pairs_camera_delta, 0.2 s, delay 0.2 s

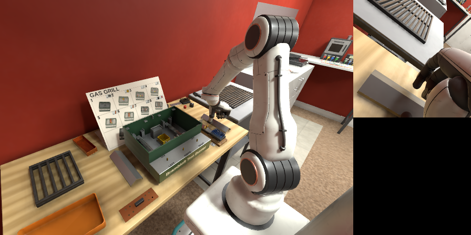R 255 19 1055, -1 80 61, 75 -40 53, 34, tips 22 29 161, 22 105 162, 9 62 106, -14 57 94, -31 56 85. Base. Camera 1401, 7 -82 -57

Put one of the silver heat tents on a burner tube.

position x=-2 y=+22 z=+14 rotation rx=+0.2 ry=+0.2 rz=-0.2 grip=-2 thumb thumb_x=+0 thumb_y=+2 thumb_z=-4 index index_x=+1 index_y=-3 index_z=-5 middle middle_x=+0 middle_y=+0 middle_z=+0 ring ring_x=+0 ring_y=+0 ring_z=+0 little little_x=+0 little_y=+0 little_z=+0 | base forward=+0 left=+0 turn_left=+0.0
